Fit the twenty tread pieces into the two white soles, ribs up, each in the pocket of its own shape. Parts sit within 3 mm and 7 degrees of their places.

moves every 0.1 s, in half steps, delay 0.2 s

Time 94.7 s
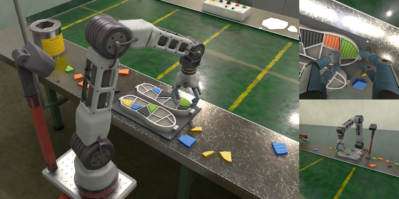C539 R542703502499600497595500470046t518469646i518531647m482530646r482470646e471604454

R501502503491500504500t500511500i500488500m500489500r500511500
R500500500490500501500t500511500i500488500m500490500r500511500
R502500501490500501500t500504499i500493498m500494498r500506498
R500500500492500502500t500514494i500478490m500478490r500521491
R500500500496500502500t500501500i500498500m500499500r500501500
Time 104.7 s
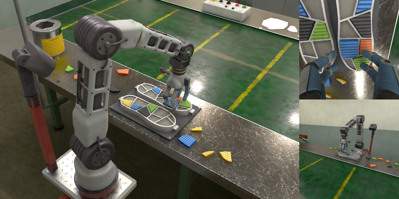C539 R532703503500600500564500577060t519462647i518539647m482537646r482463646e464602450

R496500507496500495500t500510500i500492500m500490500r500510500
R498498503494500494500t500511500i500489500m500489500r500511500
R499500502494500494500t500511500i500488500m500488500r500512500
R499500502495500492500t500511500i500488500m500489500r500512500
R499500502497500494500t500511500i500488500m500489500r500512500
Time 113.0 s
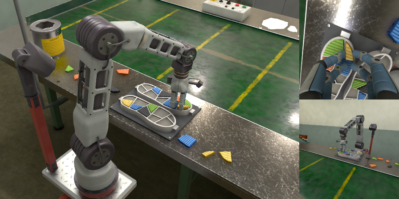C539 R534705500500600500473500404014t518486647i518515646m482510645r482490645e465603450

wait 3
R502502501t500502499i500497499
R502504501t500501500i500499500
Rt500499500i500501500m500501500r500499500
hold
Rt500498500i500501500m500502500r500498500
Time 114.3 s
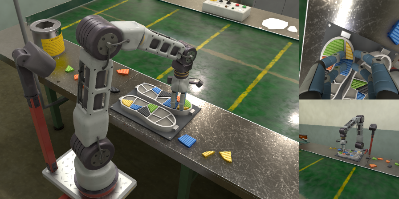C539 R534704500500600500475500403024t518480646i518520646m482514645r482486645e465603450

Rm500504501r500496501
Rm500503501r500497501
hold
R499500497499482502500t500503500i500497500m500498501r500502501
R501498491496450507500t500504500i500496500m500496500r500504500
R503498488494424510500t500504500i500495500
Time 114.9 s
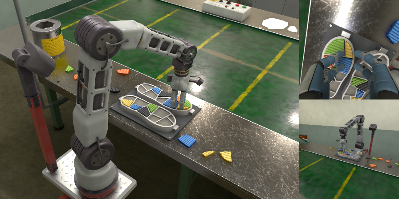C539 R534703500500600500475500403025t518480646i518520646m482519646r482481646e464602449

R504500486493414512500t500504500i500495500m500495500r500505500
R504502486496412511500t500504500i500495500m500496500r500504500
R507500488496412511500t500504500i500495500m500496500r500504500
R508500491498412511500t500504499i500494498m500494498r500506498
R509502493498414511500t500512495i500482492m500482492r500518492
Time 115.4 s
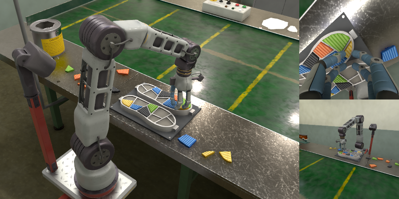C539 R535703497494600494535496406012t518486646i518514646m482514646r482486646e467603451

R507502492500432507500t501500500i500499500m500500501r500500501
R505502496500464504500t500505499i500493498m500493498r500507498
R501506498t500497502i500506503m500504502r500496502
R500516500
R498524499
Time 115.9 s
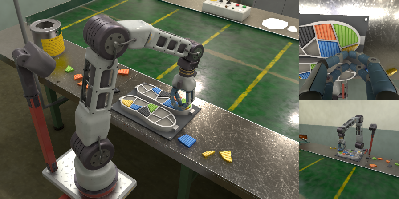C539 R536703494492599488582500443000t518491645i518506644m482507645r482493645e470604453

R500530500
R500530500500500500500i500504502
R500528500t501497502i500504502
Rt501496503i500505503
Rt501498501i500500501m500497499r500503499
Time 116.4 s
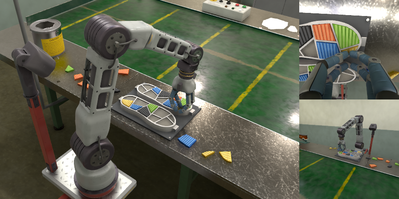C539 R536706495493599490583500444001t518492645i518508645m482510646r482490646e470604453

Rt501502500i500495499m500492497r500508497
R501524498496500502500t501503499i500493498m500490496r500510496
R505504491t501497501i500501500m500500499r500500499
R515484479496498502500t501484503i500517503m500516502r500484502
R532478454499492502500t500476503i500527503m500526502r500474502
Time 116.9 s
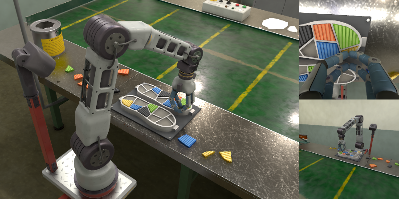C539 R536706495493599490583500444000t518492644i518506644m482506645r482494645e470604453

R546480430502486501500t500480501i500524501m500524501r500476501
R560490406505478499500i500514500
R569494392505472499500t500496500m500506500r500494500
R574498383506468497500
R575502382506466497500
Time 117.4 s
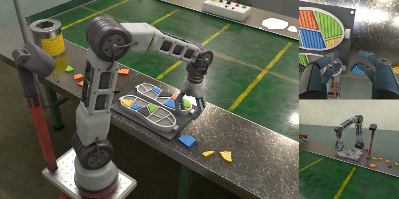C539 R545702481493599491588502452048t519468647i518532646m482531646r482469646e471604449

R575504382506466497500
R575506384506466497500
R571510388506466497500
R565516399505466496500
R551528421505470496500
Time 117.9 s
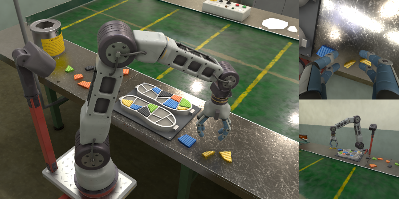C539 R564703452497600497598502480051t519466647i518533646m482533647r482466647e479605443

R536536442502476497500
R518538469501486498500
R507530488501492498500
R501518498
hold
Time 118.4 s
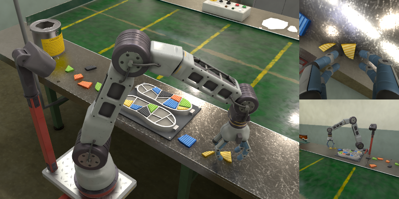C539 R576710433499600500600501503051t519466647i518533646m482534647r482466647e490609438

hold
hold
hold
R499512502t500504500i500497500m500496500r500504500
R499524502t500507500i500493500m500493500r500507500
R499526502t500510500i500490500m500490500r500510500
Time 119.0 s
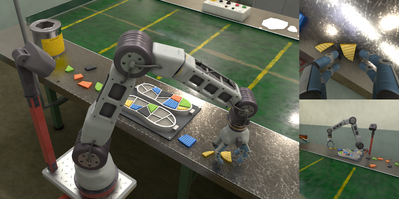C539 R576712433500600500600500504051t519466647i518533646m482534647r482466647e491609438

R500516500t500506500i500490500m500494500r500505500
R500508500t500506500i500496500m500494500r500505500
Rt500501500i500499500m500499500r500502500
Rt500505498i500495498m500494498r500507498
Rt500506498i500492498m500493498r500508498
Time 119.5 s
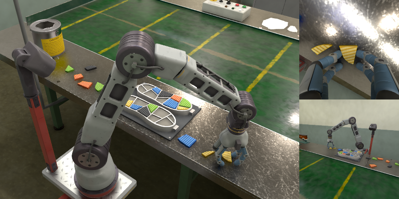C539 R576715433500600500600500504033t519476647i518524647m482525647r482475647e492609438

Rt500507498i500491498
R498496499i500493498m500496499
R497480501500496500500t500505499i500493499
R494460510498484499500t500504499i500494499m500501500r500499500
R482444527498466499500i500495499m500502501
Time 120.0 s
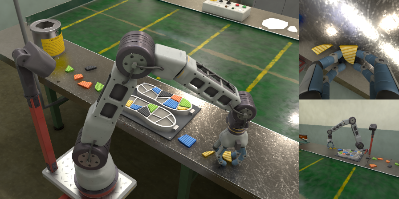C539 R575714433500600501600500505031t519477646i518524646m482517645r482483645e491609438

R465442551500442500500
R446454580502418501500
R432470599499402502500
R425480607500396500500
R424486609502396501500
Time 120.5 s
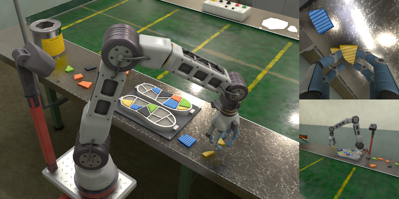C539 R567703446500600500587500549031t519477646i518524646m482519645r482482645e481606441

R424490609502396501500
R423494610501396503500i500494499m500499500
R423496610502396501500i500493498r500501500
R426496610502396501500
R424498609502394501500
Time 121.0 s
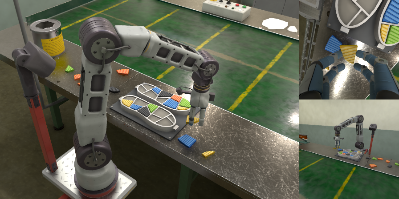C539 R548700473500600499514501599031t519477646i518524646m482519645r482482645e466602445

R425498611502394501500
R423500610502396501500
R425500611501396503500
R425502611501396503500
R425504611502396501500
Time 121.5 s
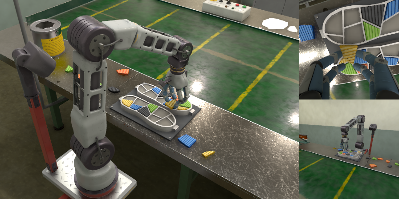C539 R528700501501600500430501571031t519477646i518524646m482518645r482483645e460602446

R424504609502396501500
R428506606502396501500
R434508600501396503500
R442510586502404501500
R454516570502420501500
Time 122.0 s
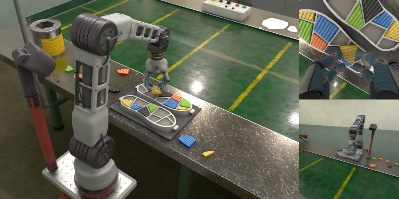C539 R508701531500600499402500479031t519477646i518524646m482518645r482483645e462603457

R467520548502442501500
R484524528502466501500
R491520511502484501500t500504499i500494499r500499500
Ri500495499m500501500
hold
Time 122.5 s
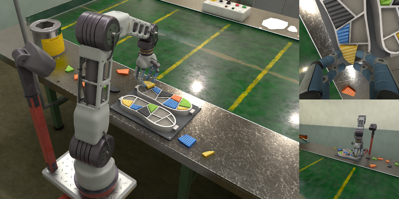C539 R501706542500600500422500438031t519477647i518524646m482518645r482483645e463605464

hold
R502500501500500500500
hold
hold
hold
R501504498t500502500i500497499
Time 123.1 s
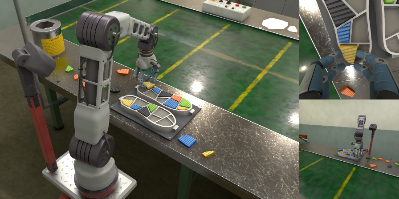C539 R501706542500600500422500437031t519477647i518524646m482519645r482482645e463605465

R501508498t500499500i500499500
Ri500501500m500501500r500499500
Ri500501500
Rt500499500i500502500m500502500r500498500
R500498500i500502500m500502500r500498500
R498486503t500495500i500505500m500506500r500494500
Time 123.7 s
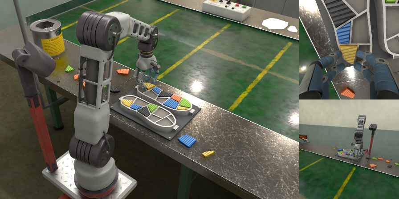C539 R501707542500600500422500437035t519475647i518526647m482520646r482481645e463605465

R496476507t500494500i500506500m500509501r500491501
R497480505i500504500m500508501r500491501
R499492502m500506501
Rr500496501
hold
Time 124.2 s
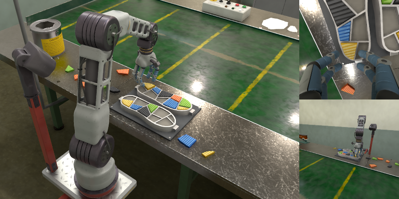C539 R500703543500600500422500437046t519469647i518531647m482529646r482471646e462605464

hold
R499498497503500502500t500504500i500497500m500496500r500503500
R500496493508500507500t500507500i500493500m500493500r500507500
R500496493511500509500t500510500i500490500m500490500r500510500
R500498496511500509500t500511500i500489500m500489500r500512500
R501500498509500508500t500511500i500488500m500488500r500512500
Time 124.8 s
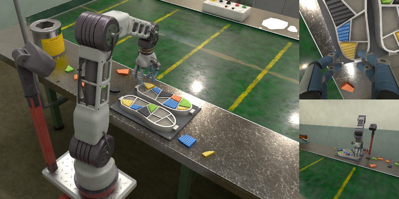C539 R500703542496600505422500437034t519476647i518525647m482525647r482475647e462604462

R503500499509500508500t500506500i500489500m500493500r500511500
R501502498t500505500i500495500m500495500r500505500
Rt500501499m500498499
R500502500t500508497i500491496m500489496r500509496
R500504500t500502500i500498500m500498500r500502500
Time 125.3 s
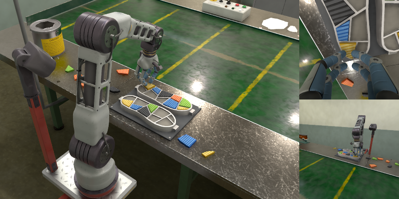C539 R500703542491599511422500437011t519487647i518513647m482514647r482487647e462604460

R500512500t500502499i500495498m500496499r500505498
R500520500t500508496i500487494m500488494r500514494
R500528500t500499501i500502501m500502501r500498501
R500530500t500498502i500502502m500501501r500499501
R498526499t500500501i500497500m500495499r500504499
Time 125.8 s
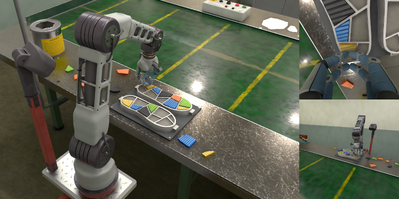C539 R500706542492599511422500437000t519494643i518506644m482507644r482494645e463604461

Rt500503499i500492497m500489495r500511495
Ri500492498r500509496
Rt500502500i500493498m500492496r500507496
Rt500503500i500492498m500491496r500509496
R494512499t500500501i500495499m500494497r500505497
R487492499t500489503i500509502m500508501r500491501
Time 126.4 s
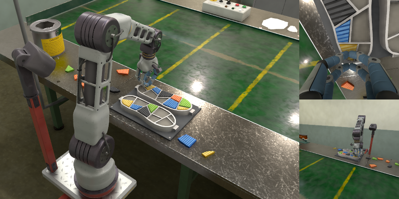C539 R500706542493599510422501437000t519494643i518506643m482506645r482495645e463604461

R466478503501496503500t500476503i500524503m500523502r500476502
R440476511502492501500t500474502i500529503m500528502r500472502
R413484514498486499500t500482501
R392492517498482496500
R378494518498480496500
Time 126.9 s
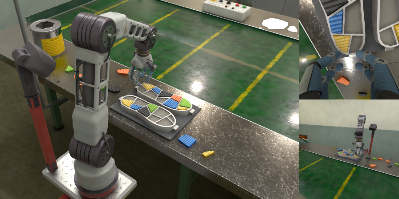C539 R492703543492599510425501434043t519469646i518528647m482528647r482472647e460603459

R372496520498478496500
R371500521496478495500
R371502521496478495500
R371504521498478496500
R371506521497478498500
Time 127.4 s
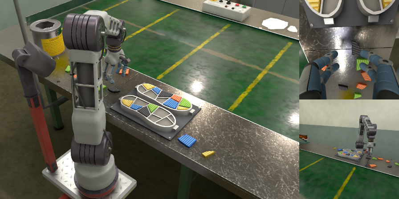C539 R457702548496600505439502421054t519465647i518535647m482535647r482465647e452603458

R377510520497478498500
R387514519495476497500
R409522513495478497500
R433534511497482498500
R459538506498488499500
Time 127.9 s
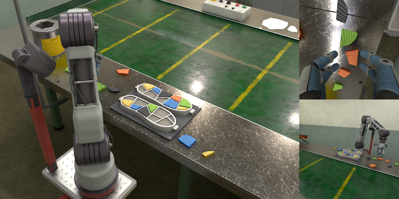C539 R428705553500600501456501410054t519465647i518535647m482535647r482465647e445605467

R482534503
R496524500
hold
R500502500
R500500500500498500500
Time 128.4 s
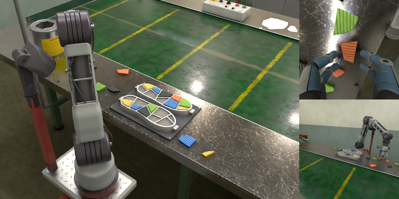C539 R423712554500600500461500408054t519465647i518535647m482535647r482465647e443607472

hold
R500500500
hold
hold
R500512500t500504500i500496500m500497500r500504500
R500522500t500507500i500493500m500493500r500507500
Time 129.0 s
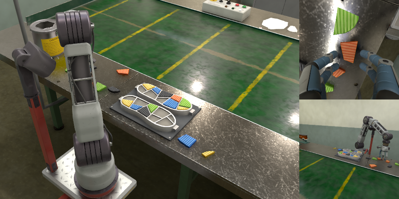C539 R423712554500600500462500407054t519465647i518535647m482535647r482465647e443607472

R500524500t500510500i500490500m500490500r500510500
R500516500t500501500i500497500m500496500r500503500
Rt500505499i500493499m500493499r500507499
R500506500t500506498i500491498m500492498r500509498
Rm500492498
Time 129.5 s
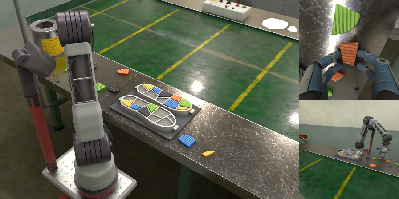C539 R423715554500600500462500407039t519472647i518527647m482527646r482473646e442607474

Rt500505499
Ri500492499m500497500
R502496501500502500500t500505499
R502484501502504501500i500493499m500499500
R506464497502518501500t500504499i500494499m500501500r500499500
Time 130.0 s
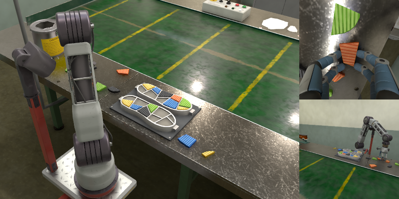C539 R423716554500600500462500408035t519475646i518525646m482520645r482481645e442607474

R515448490500538500500i500495499r500498501
R537446477500562500500
R563454460500586500500t500504500
R584466448500602500500m500501500
R596476440500610500500
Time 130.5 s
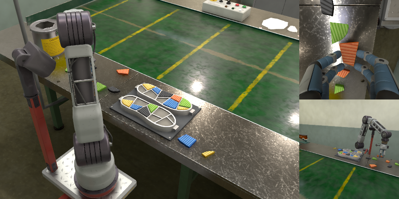C539 R428706551500600500434500424035t519475646i518525647m482520645r482480645e445605468

R601486439498610499500
R602490437498610499500
R602494437498612499500i500494498m500499500r500501499
R601496435499612497500t500505498
R602500437498610499500
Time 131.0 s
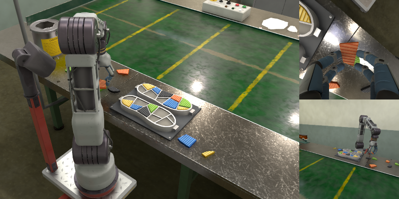C539 R455701534499600500402499520035t519474647i518525647m482521645r482480645e451601447

R602500437498610499500m500499500
R602500437498612499500
R599500438499612497500
R595502442499610497500
R585506446498610499500
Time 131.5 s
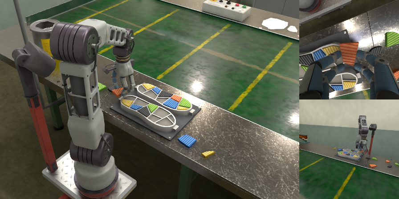C539 R478701519499600500453499588034t519475646i518525646m482520645r482481645e450601438

R573508455498600499500
R558512465498584499500
R542516476499560497500
R523520488498536499500
R508516495498518499500t500504499m500501500r500499501
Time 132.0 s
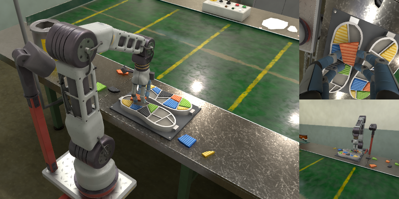C539 R497703507499600501539500592034t519475646i518525646m482520645r482481645e449601437

R503508499t500503499i500495499
hold
hold
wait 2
R500502500t500502500i500497500
R500504500t500500501i500499500
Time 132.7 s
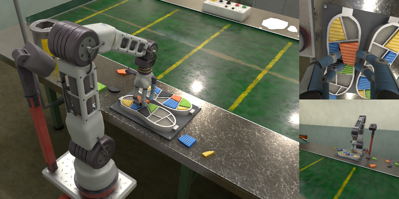C539 R499705506500600500546500589035t519474646i518525646m482521645r482480646e449601438

R500504500t500499500i500501500m500501500r500499500
hold
Rt500499499i500501499m500502500r500498500
R501498498t500499500i500501500m500502500r500498500
R504490498t500495500i500505500m500506500r500494500
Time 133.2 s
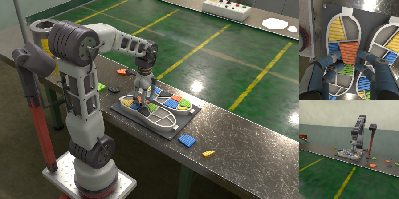C539 R499706506500600500546500589038t519473646i518527646m482522645r482479646e450601438

R506480497t500495500i500506500m500508500r500491500
R505484499m500508501r500491501
R503492499i500502500
Rm500503501
hold
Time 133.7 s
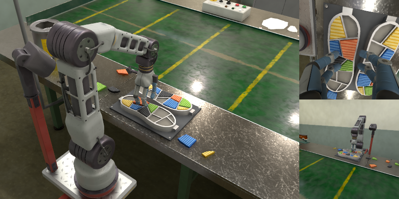C539 R500703506500600500546500589048t519468646i518532646m482530646r482470646e449601437

hold
R496498502498500496500t500503500i500497500m500497500r500504500
R494498506497500494500t500507500i500493500m500493500r500507500
R494498506496500491500t500509500i500490500m500490500r500510500
R496500502496500491500t500510500i500489500m500489500r500511500
R497500501496500491500t500511500i500489500m500488500r500512500
R499500502496500491500t500511500i500489500m500488500r500512500
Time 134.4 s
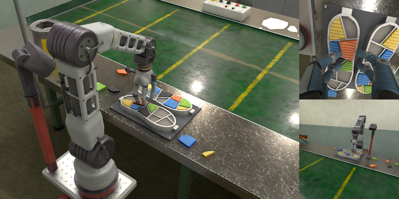C539 R499703507505600498546500589033t519476646i518525646m482525647r482476647e449601436

R499500502496500491500t500503499i500495498m500494498r500506498
R500500500495500492500t500514494i500479491m500479491r500521491
R498500499496500495500t500502500i500499500m500498500r500502500
Rt500501502i500501503
R500502500t500497501i500503502m500501501r500499501
